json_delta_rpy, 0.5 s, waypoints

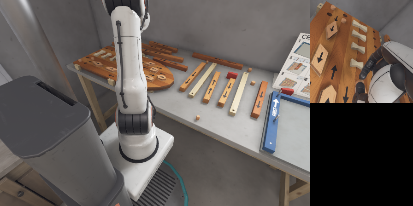R 474 394 935, -1 -2 -100, 31 95 -2, 1, tips 24 49 155, 26 79 157, 9 64 89, -14 61 79, -31 59 72. Base. Camera -196 -256 1409, 60 41 -69, 55 -83 -1

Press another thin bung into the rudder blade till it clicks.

{"arm": {"position": {"x": 73.3, "y": 181.4, "z": -0.3}, "rotation": {"roll": 1.2, "pitch": -0.6, "yaw": -8.2}, "grip": 0.00, "thumb": {"thumb_x": 1.2, "thumb_y": 9.8, "thumb_z": -4.2}, "index": {"index_x": 1.6, "index_y": -9.0, "index_z": -5.0}, "middle": {"middle_x": 0.0, "middle_y": 0.1, "middle_z": 0.0}, "ring": {"ring_x": -0.2, "ring_y": 0.4, "ring_z": -0.5}, "little": {"little_x": 0.6, "little_y": 0.0, "little_z": 0.1}}, "base": {"forward": 0.1, "left": 0.0, "turn_left": 0.0}}
